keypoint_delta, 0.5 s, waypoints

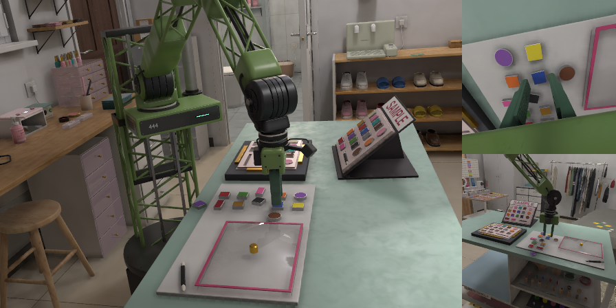R 62 467 941, 0 100 0, -15 0 -99, 35. Base. Camera 495, -3 34 94, 100 10 0

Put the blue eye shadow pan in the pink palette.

R501517500500500504498500495 B500500500
